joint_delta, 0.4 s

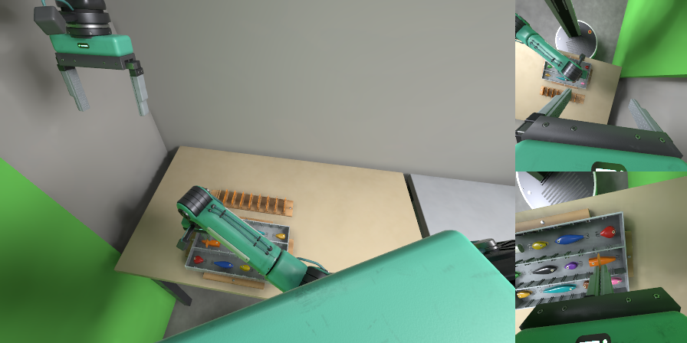R joints 16 -6 -36 89 5 -105 66, 487 25 915, 0 0 -100, 47 88 0, 1. L joints 132 15 -131 83 140 -89 22, 583 117 1380, -24 13 -96, 41 91 2, 110. Torso joints 862. Base. Head -19 50. Camera 129 -24 1648, 60 -21 -77, -32 -95 0

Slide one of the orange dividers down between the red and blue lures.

R440495464546469497530499 L499499500498500500499500 B500500500
